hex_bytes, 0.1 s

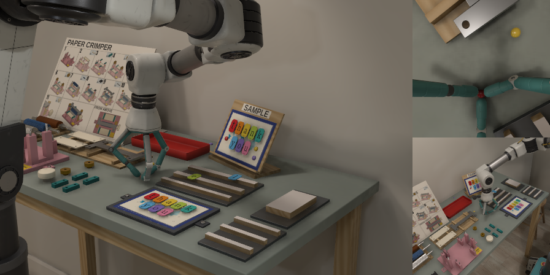R -160 531 1324, -5 100 1, 97 5 -22, 10, tips 0 -12 167, 9 6 168, -10 6 168. Base. Camera 510, 0 29 96, 100 0 0

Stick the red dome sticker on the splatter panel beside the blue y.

800800800800800800FDE800800800800800800800800800800800800
